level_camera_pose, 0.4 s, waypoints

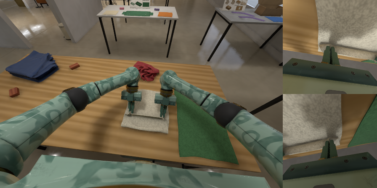R 122 542 259, -9 80 -59, 99 0 -14, 3. L -60 542 285, -7 80 -60, 99 -2 -14, 4. Base. Camera 1422, 0 80 60, 100 0 0
R530636315491580441599500486003 L485635321493580440599498486004 B500500500

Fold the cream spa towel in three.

R531638317491574433599500487001 L485638324491574433599499486000
